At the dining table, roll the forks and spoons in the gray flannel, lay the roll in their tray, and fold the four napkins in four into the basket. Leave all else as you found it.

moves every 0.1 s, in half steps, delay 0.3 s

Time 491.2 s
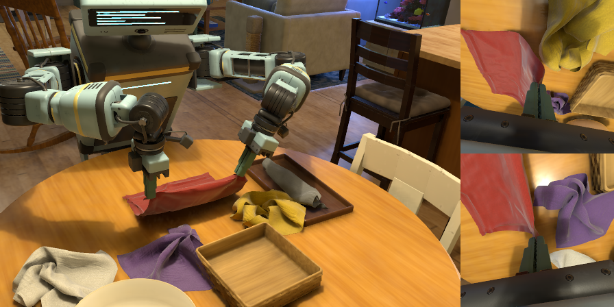C528 R459655477496600508551509414002e386605493 L512656508460590485544505410002e551608592

R481496532493500496500 L474490541493500496500
R478498535493502496500e461488499 L476494543493500496500e518486538
R477500537493500496500 L476496543493500496500e516484538
R477504537493498496500 L475502545495500496500
R480508536493498496500 L473506544496502499500
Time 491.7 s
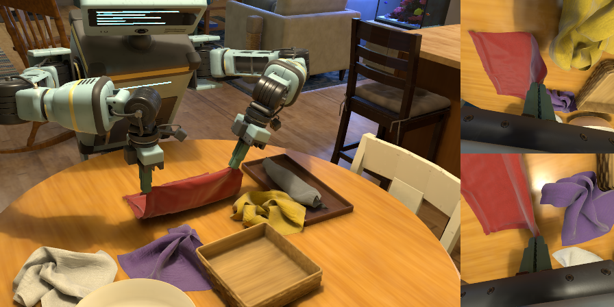C528 R456654482498600504551504414002e380604492 L508655515462591482544500410002e554607598

R480516536495498496500 L476516543496502499500
R480522536495498496500 L476520541496500499500
R480526536495498496500 L476524541497500497500
R480528534495496496500 L477526539
R481530532497496497500 L479528538499500498500
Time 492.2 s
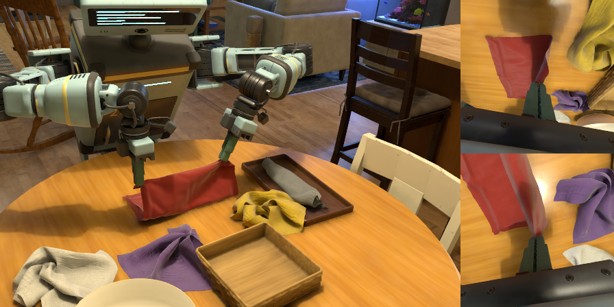C528 R449657493502600496552496415002e371603492 L501656528464590476543494410002e558605607

R481532532494498498500 L480530536498500499500e507502519
R483532531494498498500 L478532535498500499500
R484534529495496496500e489506501 L480534534
R485534525495498496500 L481538530
R485534523494498498500 L484538527498500499500
